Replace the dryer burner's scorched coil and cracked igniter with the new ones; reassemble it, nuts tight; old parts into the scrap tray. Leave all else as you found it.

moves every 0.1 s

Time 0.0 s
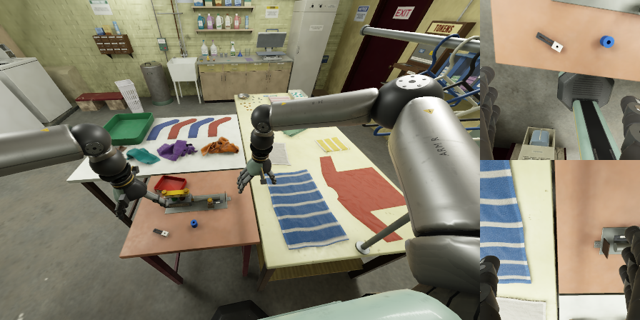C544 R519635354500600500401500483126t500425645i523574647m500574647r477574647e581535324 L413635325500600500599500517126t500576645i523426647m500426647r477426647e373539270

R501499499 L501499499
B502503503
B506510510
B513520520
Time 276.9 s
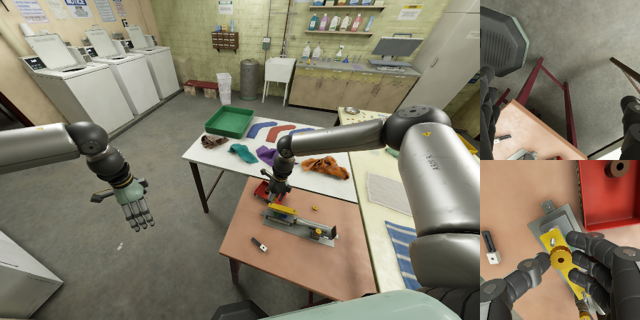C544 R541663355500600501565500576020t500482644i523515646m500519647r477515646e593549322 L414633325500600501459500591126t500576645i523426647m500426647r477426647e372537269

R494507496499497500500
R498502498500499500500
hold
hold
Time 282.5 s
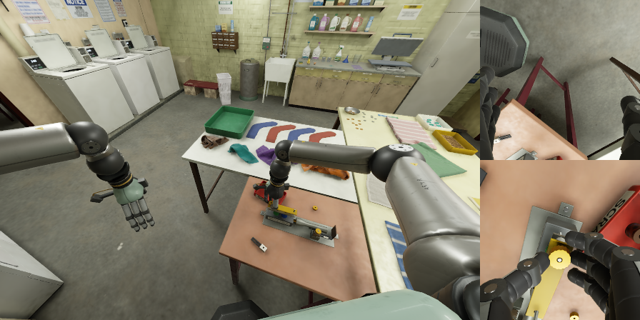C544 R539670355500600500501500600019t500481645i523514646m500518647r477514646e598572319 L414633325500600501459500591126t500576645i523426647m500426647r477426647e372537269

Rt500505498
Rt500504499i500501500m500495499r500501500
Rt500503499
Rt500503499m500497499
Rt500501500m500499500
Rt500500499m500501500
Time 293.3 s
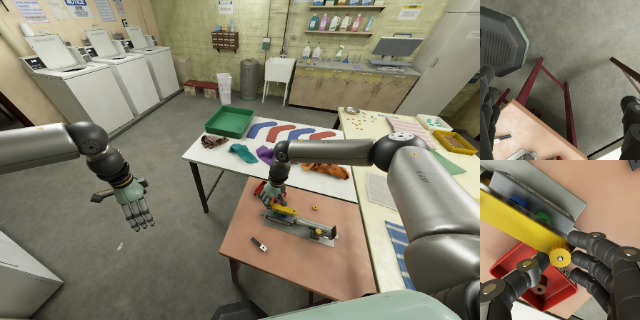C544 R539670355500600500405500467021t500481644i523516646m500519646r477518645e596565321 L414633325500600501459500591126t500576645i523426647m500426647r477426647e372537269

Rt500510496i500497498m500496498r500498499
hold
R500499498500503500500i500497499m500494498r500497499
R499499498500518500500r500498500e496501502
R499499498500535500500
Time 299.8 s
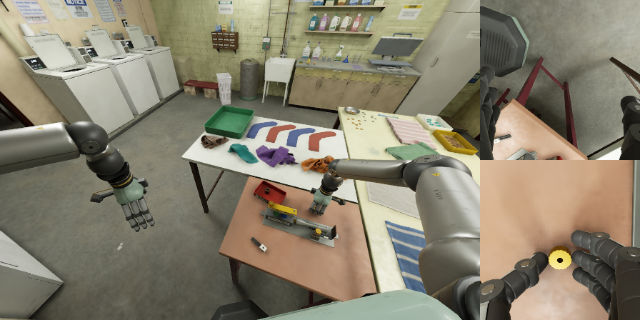C544 R603696364500600500455500411023t500479645i523520647m500519647r477519647e613572309 L413633325500600501458500591126t500576645i523426647m500426647r477426647e372537269

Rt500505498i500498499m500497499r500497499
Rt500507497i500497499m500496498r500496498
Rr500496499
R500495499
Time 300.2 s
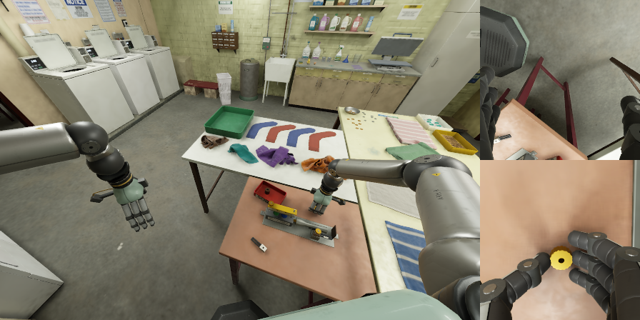C544 R603696364500600500455500411020t500482644i523517646m500519647r477516646e613572309 L413633325500600501459500591126t500576645i523426647m500426647r477426647e372537269

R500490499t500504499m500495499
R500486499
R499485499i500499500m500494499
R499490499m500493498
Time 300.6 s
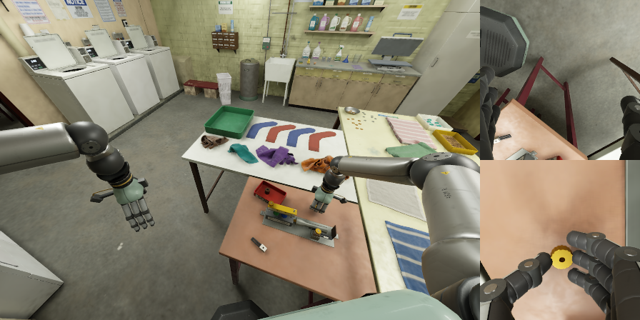C544 R603691364500600500455500411020t500483644i523516646m500520647r477515646e615569308 L413633325500600501459500591126t500576645i523426647m500426647r477426647e372537269

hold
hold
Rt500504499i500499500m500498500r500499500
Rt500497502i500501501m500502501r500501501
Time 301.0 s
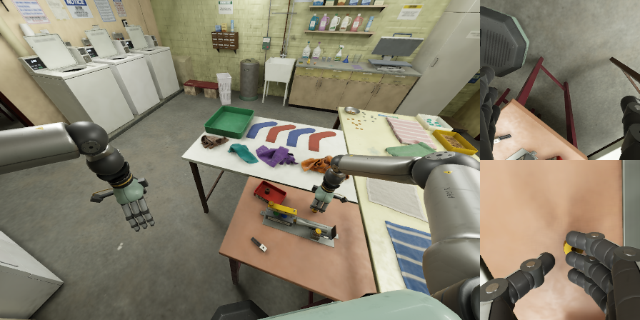C544 R603691364500600500455500411010t500486643i523515646m500513645r477515646e615568308 L413633325500600501458500591126t500576645i523426647m500426647r477426647e372537269

R499499498t500494502i500503501m500505501r500504501
R498499495t500490502i500507501m500508501r500507501
R496499492t500489500i500509500m500510500r500510500
R495499491t500491500i500508500m500508500r500508500
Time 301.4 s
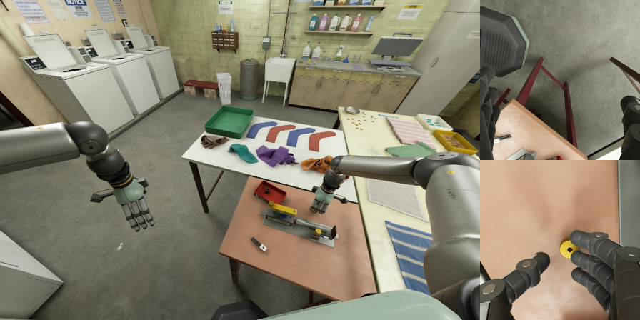C544 R602691363500600500455500411025t500478645i523521647m500521646r477521647e616568307 L413633325500600500459500591126t500576645i523426647m500426647r477426647e372537269

R496501492
R497506494
R498511496
R499511498
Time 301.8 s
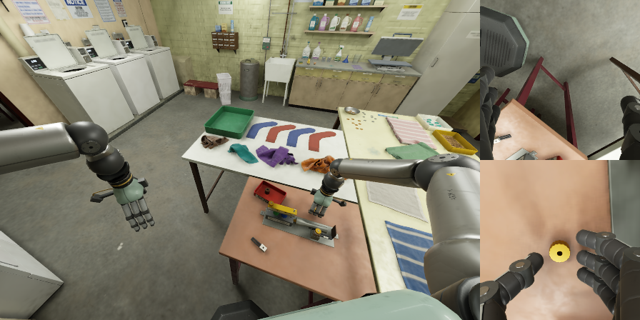C544 R601694361500600500455500411035t500473645i523526647m500525646r477525647e616569307 L413633325500600501458500591126t500576645i523426647m500426647r477426647e372537269

R500509498
R499505499
hold
hold
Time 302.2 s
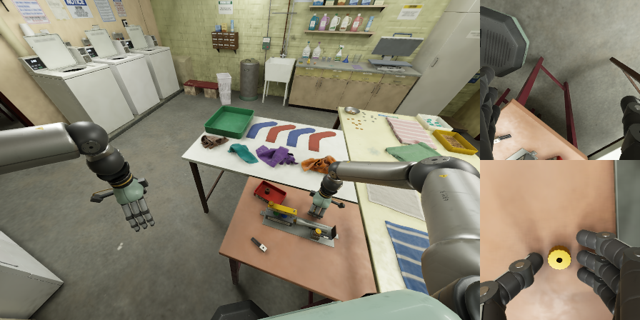C544 R601696360500600500455500411035t500473645i523526647m500526646r477526647e615571308 L413633325500600501459500591126t500576645i523426647m500426647r477426647e372537269

hold
hold
R500500499
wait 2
Rt500503500i500497500m500497500r500496500
Rt500505500i500495500m500495500r500495500
Rr500495500
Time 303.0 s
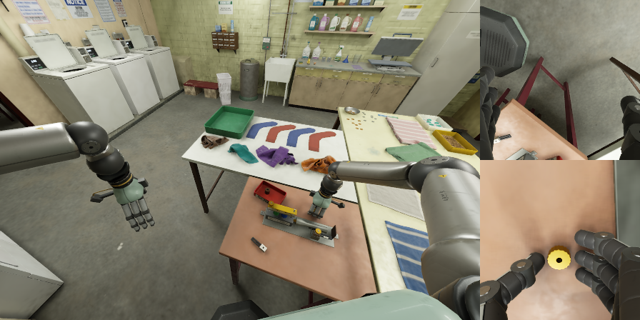C544 R601696361500600500455500411030t500475645i523523647m500523646r477523647e615571308 L413633325500600501458500591126t500576645i523426647m500426647r477426647e372537269

Rt500505500i500495500m500496500r500495500
Rt500505500i500495500m500496500r500495500
Ri500495500m500496500r500495500
Rt500501500i500499500m500499500r500499500
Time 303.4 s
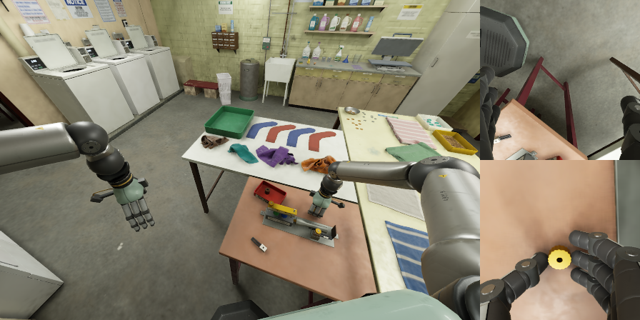C544 R601696361500600500455500411022t500479645i523518647m500519647r477517647e615571308 L413633325500600501459500591126t500576645i523426647m500426647r477426647e372537269

R500500498t500505498i500498499m500498499r500498499
Rt500506498i500498499m500497499r500498499
hold
R500497498r500498500
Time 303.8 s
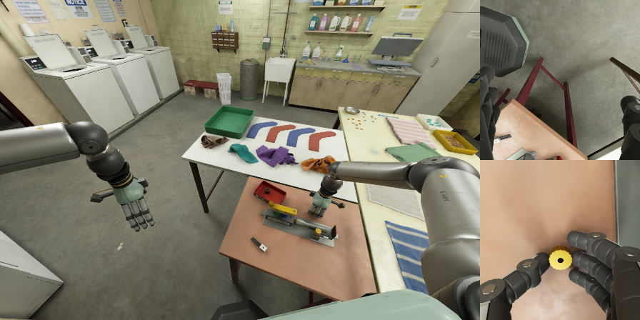C544 R601697360500600500455500411020t500481644i523516646m500519646r477516646e615571308 L413633325500600501459500591126t500576645i523426647m500426647r477426647e372537269

R500493499m500496499
R500488499i500499500
R500485499m500495499
R499487500
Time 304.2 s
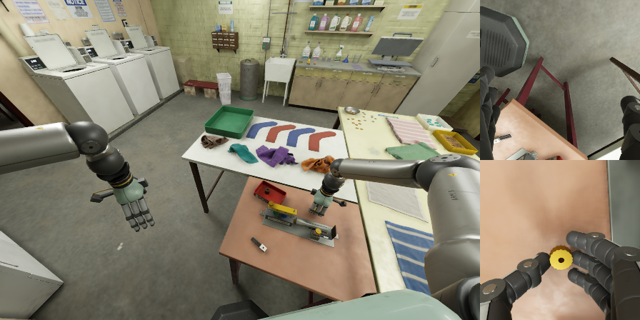C544 R601692360500600500455500411020t500482644i523515646m500519647r477515646e617569306 L413633325500600501459500591126t500576645i523426647m500426647r477426647e372537269

R500493499i500499500r500499500
Rm500494498
hold
Rt500504499
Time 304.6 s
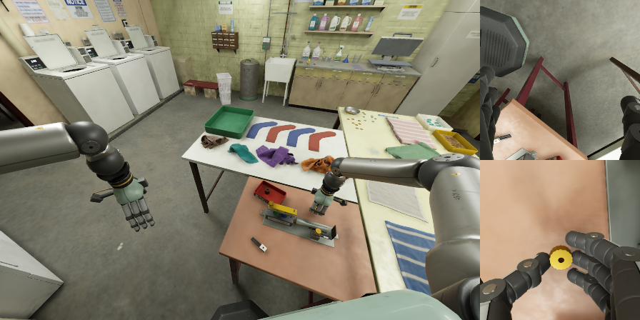C544 R601691360500600500455500411020t500482644i523515646m500519647r477514646e617568306 L413633325500600501458500591126t500576645i523426647m500426647r477426647e372537269

R495494498500492500500
R489485495500477500500e502493499
R483477492500465500500e504488498
R480473490500457500500e505487497
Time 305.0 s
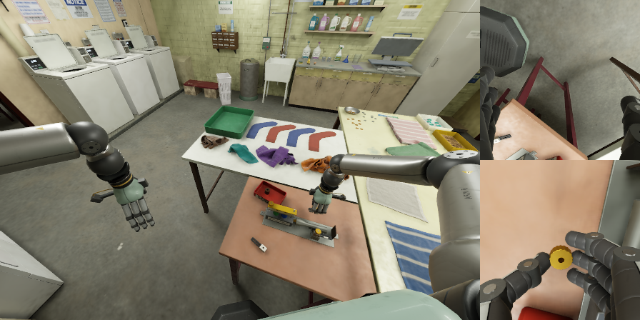C544 R596685358500600500492500400019t500482644i523515646m500519647r477514646e619565305 L413633325500600500459500591126t500576645i523426647m500426647r477426647e372537269

R479472490500454500500e504488498
R479473491500454500500e501486501
R478472491500453500500e500486502
R478472490500453500500e501488500
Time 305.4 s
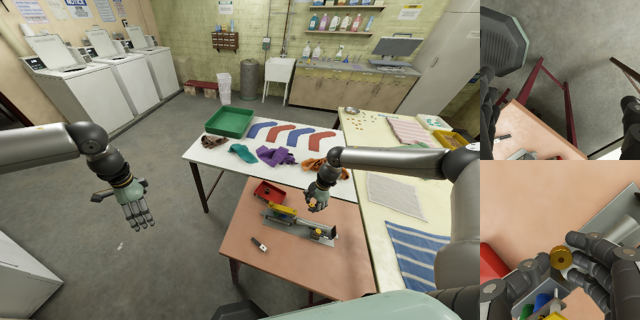C544 R587673354500600500558500418019t500482644i523515646m500519647r477514646e621559304 L413633325500600500458500591126t500576645i523426647m500426647r477426647e372537269

R478474490500453500500e500489501
R477476490500453500500e497489503
R477481490500453500500e496494504
R479488491500454500500e495499505
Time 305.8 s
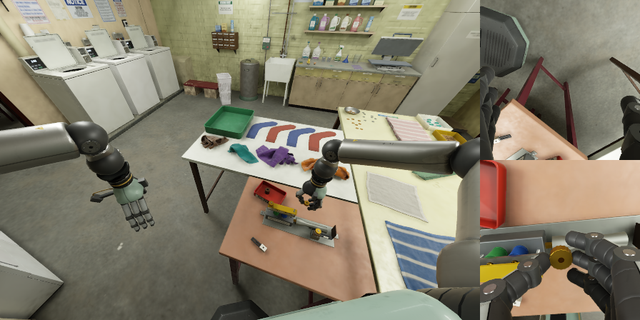C544 R577664351500600501597500475019t500482644i523515646m500519647r477514646e621554304 L413633325500600501459500591126t500576645i523426647m500426647r477426647e372537269

R480492491499453500500e492496508
R480495491499454500500
R481497492500453500500
R483499492500453501500
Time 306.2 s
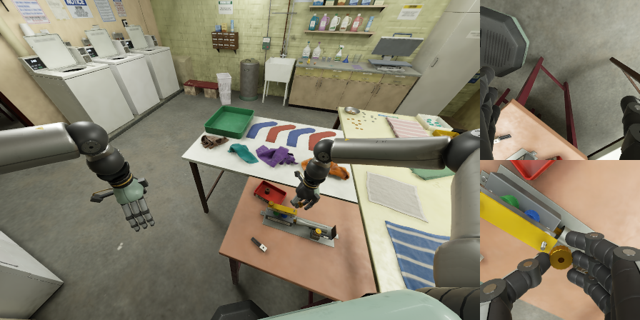C544 R569662347500600500590500543019t500482644i523515646m500519647r477514646e618552306 L413633325500600500459500591126t500576645i523426647m500426647r477426647e372537269

R486502493500463501500
R488507494500478500500
R493508495500491500500
R497504497
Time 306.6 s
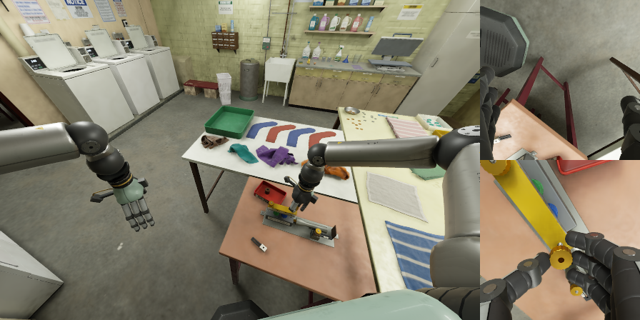C544 R565665345500600500573500568019t500482644i523515646m500519647r477514646e616553309 L414633325500600501459500591126t500576645i523426647m500426647r477426647e372537269

R499500499
hold
hold
R500502499
R500506499
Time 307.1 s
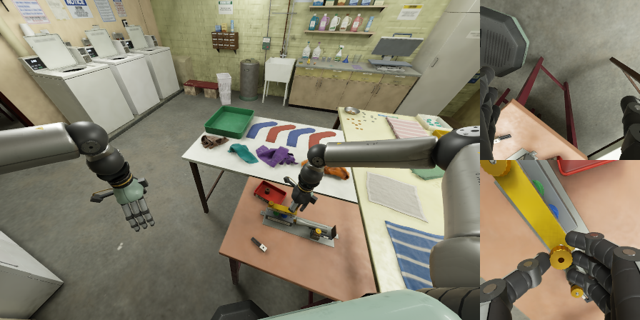C544 R565666346500600500574500568019t500482644i523515646m500519647r477514646e615553309 L413633325500600501459500591126t500576645i523426647m500426647r477426647e372537269

R500510499
R500511499
R500506499
hold
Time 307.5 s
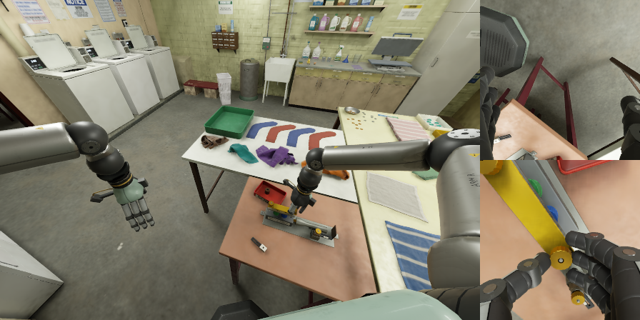C544 R565670345500600500574500568020t500482644i523515646m500519646r477514646e614555310 L413633325500600501458500591126t500576645i523426647m500426647r477426647e372537269

R500499499
hold
R500499499500501500500t500505499i500499500m500493498r500499500
R500499500500507500500t500508498i500497499m500491497r500497499
R500499500500517500500
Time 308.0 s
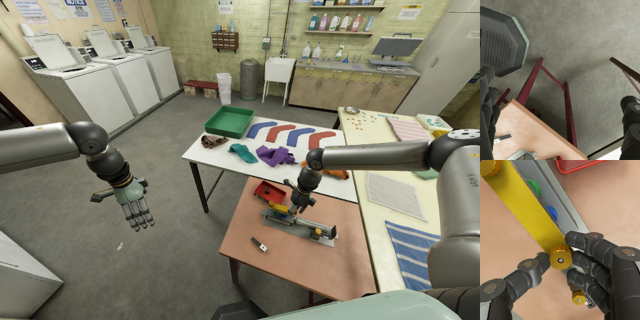C544 R565670346500600500576500565019t500482645i523514645m500518646r477513646e614555310 L413633325500600501459500591126t500576645i523426647m500426647r477426647e372537269

R500499500500533500500t500509497e499502502
R500499500500546500500t500508497
R500499500500552500500t500507498
R501499500500553500500t500506498m500492498
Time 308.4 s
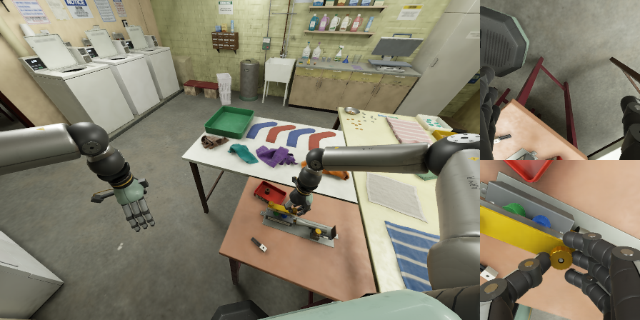C544 R565670346500600500600501509019t500482645i523512645m500519646r477511645e615558309 L414634325500600500458500591126t500576645i523426647m500426647r477426647e372537269

R501499500500553499500i500501501r500501501
R501499500500554499500t500505499
R501499499500554500500e500504500
R501499499500554500500t500504499i500501500m500494498r500501500
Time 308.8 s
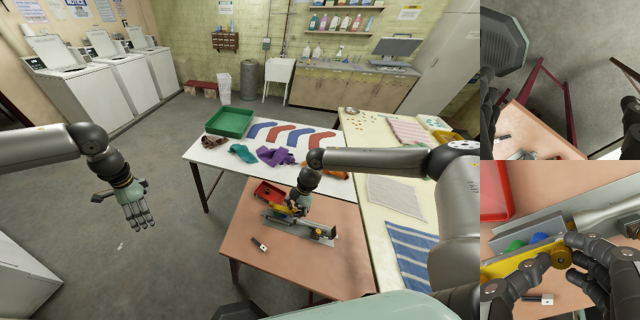C544 R565670346500600500576500435019t500482645i523513646m500519647r477512646e617561308 L414634325500600501459500591126t500576645i523426647m500426647r477426647e372537269

R501499499500554499500t500502499r500501500
R501499499500555499500i500502500m500495499r500502500
R501499499500553500500t500502499i500502501m500496499
R501499499500554500500
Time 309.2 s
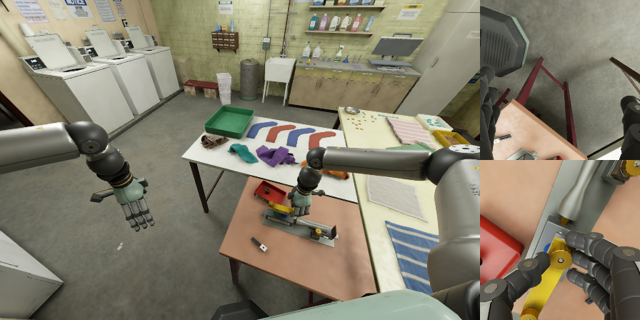C544 R565670346500600500507500400020t500481645i523515646m500519647r477514646e618563307 L414633325500600501459500591126t500576645i523426647m500426647r477426647e372537269

R500499499500554500500t500504499i500499500m500494498e499506500
R500499498500553500500t500505499r500499500
R500499498500554500500t500505498m500493498
R500499499500553500500e498505501
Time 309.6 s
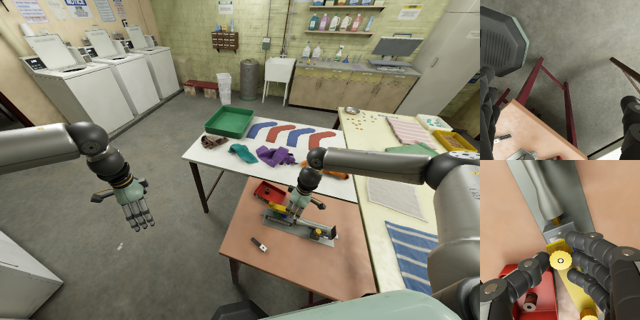C544 R565670346500600500434500425020t500481645i523514646m500519647r477514646e618566306 L413634325500600500458500591126t500576645i523426647m500426647r477426647e372537269

R500499499500554500500t500504499m500495499
R500499498500553500500t500503499
R499499499500553500500
R499499499500553500500t500503499i500501500r500501500e498505501
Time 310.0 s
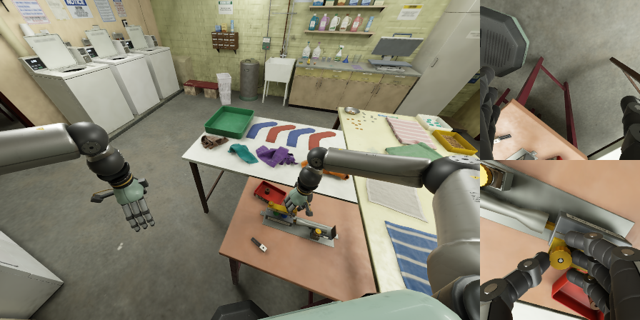C544 R565670346500600500400500496020t500481645i523514646m500519647r477513646e619569305 L413634325500600501459500591126t500576645i523426647m500426647r477426647e372537269

R500499499500554500500t500502499
R500499499500554500500
R500499499500554500500t500504499e498504501
R500499499500554500500t500506499i500499500m500494498r500499500
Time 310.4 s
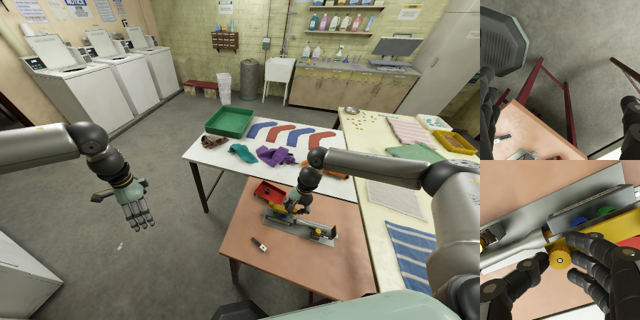C544 R565670346500600500427500569020t500481645i523515646m500518647r477514646e619570304 L413633325500600501459500591126t500576645i523426647m500426647r477426647e372537269

R500499499500553500500t500508498i500498500m500493498r500498500
R500499499500553500500
R499499499500554500500t500505498i500499500m500494498e498504501
R499499500500550500500t500504499i500501500m500495498r500501500
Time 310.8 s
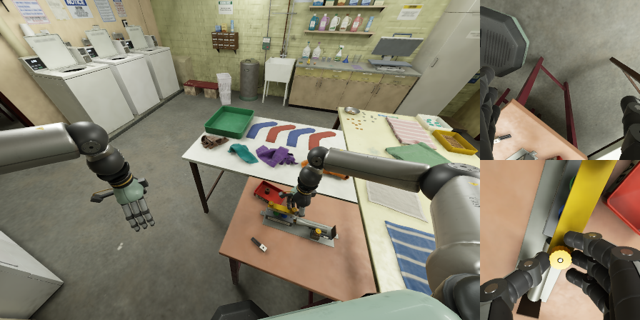C544 R565670346500600500498500600019t500481645i523513646m500518647r477512646e619572304 L413633325500600501459500591126t500576645i523426647m500426647r477426647e372537269

R500499500500531500500t500503499
R500499499500512500500t500503499m500496499
Rt500503499i500501500r500501500
Rm500497499r500501500
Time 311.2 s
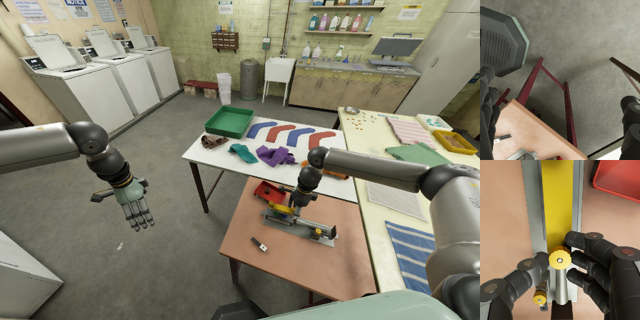C544 R565670346500600500526500596020t500481645i523515646m500518647r477514646e619573304 L413633325500600501459500591126t500576645i523426647m500426647r477426647e372537269

Rt500502499m500498499
Rt500501500m500499500
R500499500500499500500t500499500m500501500
R500499500500498500500
R500499499501494500500t500499500i500501500m500501500r500501500
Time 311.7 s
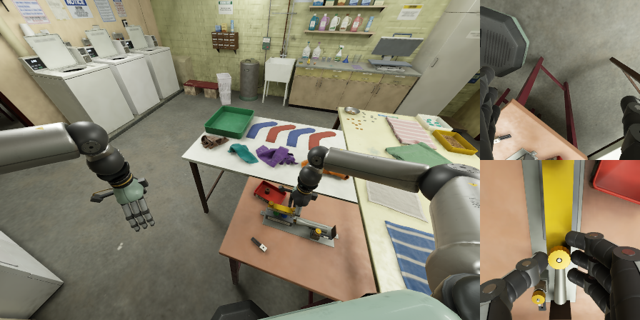C544 R565670346500600500524500597023t500479646i523515646m500519647r477514646e619573304 L413633325500600501459500591126t500576645i523426647m500426647r477426647e372537269

R499499499501477500500t500499500i500502500m500502500r500502500
R500499499500458500500t500497500i500504500m500503500r500504500
R500499499500449500500t500494499i500507500m500506499r500508500e496495505
R500500498500447500500t500494499i500507501m500504500
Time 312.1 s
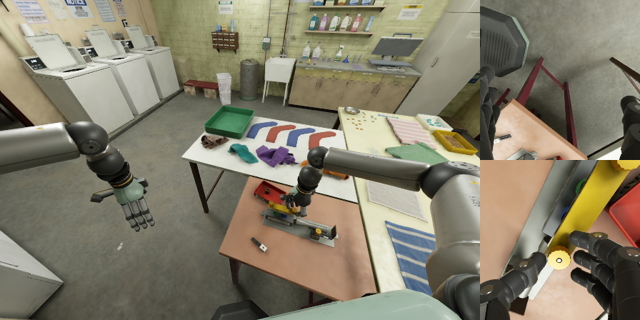C544 R565670346500600500463500593030t500475645i523520646m500523647r477520646e619572304 L413633325500600501459500591126t500576645i523426647m500426647r477426647e372537269

R500499499500446500500t500497499r500506500
R500499499500448500500
R500499499500447500500t500501500e497494504
R500499498500447500500i500501500
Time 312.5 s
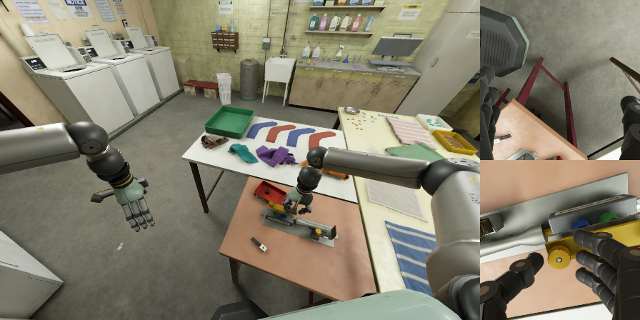C544 R565670346500600500408500539034t500474645i523523647m500525647r477524646e618570305 L413634325500600501459500591126t500576645i523426647m500426647r477426647e372537269

R500499498500446500500
R500499499500447500500
R500499499500447500500e497494504
R500499499501448501500
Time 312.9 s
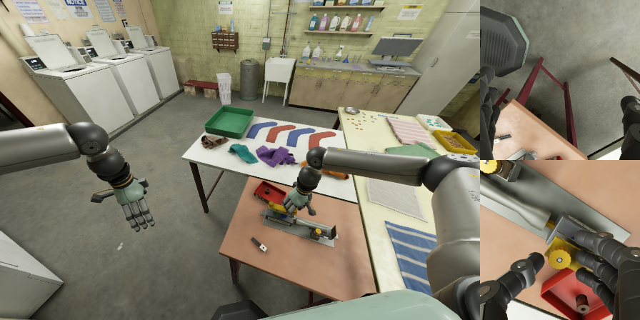C544 R565670346500600500408500461033t500474645i523524647m500525647r477524646e618568306 L413634325500600500458500591126t500576645i523426647m500426647r477426647e372537269

R500499499501447501500
R501500499500447500500e497493504
R500499499500447500500
R500499499500447500500
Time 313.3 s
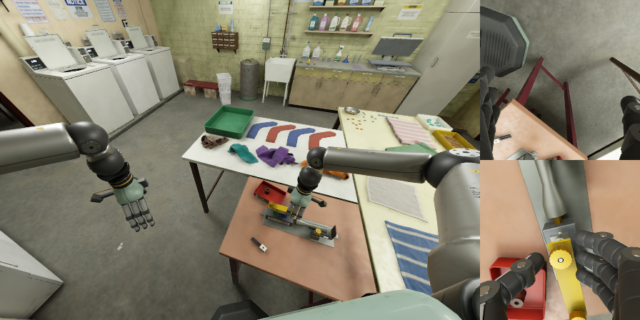C544 R565670346500600500463500407033t500474645i523524647m500525647r477524646e618565306 L413633325500600501459500591126t500576645i523426647m500426647r477426647e372537269

R500499498500447500500
R500499499501447500500
R499499499501447500500e495494505
R500499498500447500500
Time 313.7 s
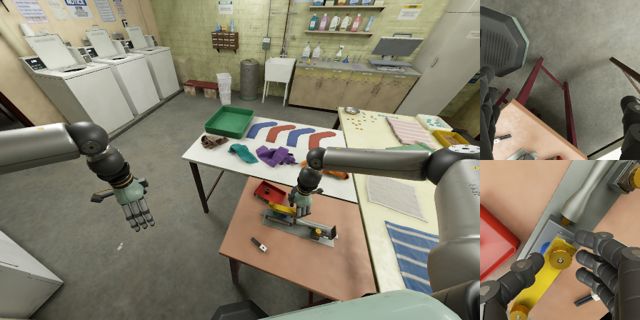C544 R565670346500600500540500408033t500474645i523524647m500525647r477524646e617563307 L413634325500600501459500591126t500576645i523426647m500426647r477426647e372537269

R500499499500447500500
R500500499500447500500e495494505
R500499499500447500500
R500499499500446500500
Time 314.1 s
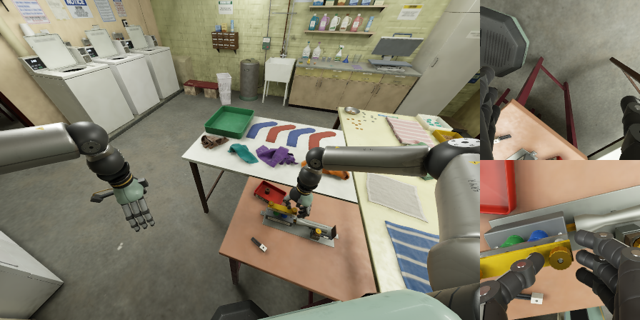C544 R565670346500600500593500464033t500474645i523524647m500525647r477524646e616560308 L413633325500600501459500591126t500576645i523426647m500426647r477426647e372537269

R500499499500446501500
R500499499500447501500e495491505
R500499499501448500500
R500499499501450500500
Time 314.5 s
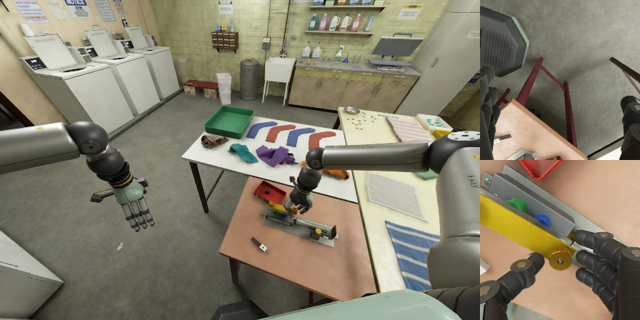C544 R565670346500600500591500541033t500474645i523524647m500525647r477524646e615556310 L413633325500600501459500591126t500576645i523426647m500426647r477426647e372537269

R500499498500468500500
R500499499500489500500
hold
hold
Rt500502500i500498500m500497500r500499501
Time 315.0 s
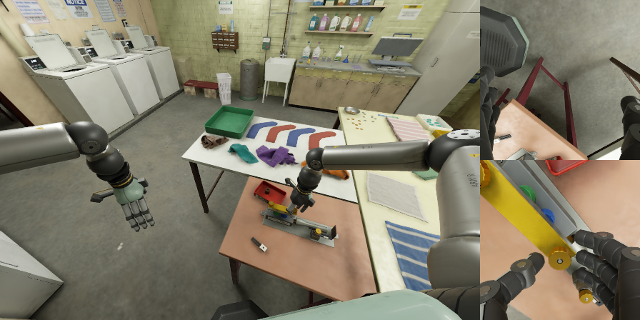C544 R565670346500600500582500557033t500474645i523524647m500525647r477524646e614555310 L413633325500600501459500591126t500576645i523426647m500426647r477426647e372537269

Rt500505500i500494500m500494500r500496501
Rt500505500m500494499r500496500
Rt500505500i500494500m500494500r500494500
Rt500501500i500499500m500499500r500499500
Rt500504499i500498499m500497499r500498499
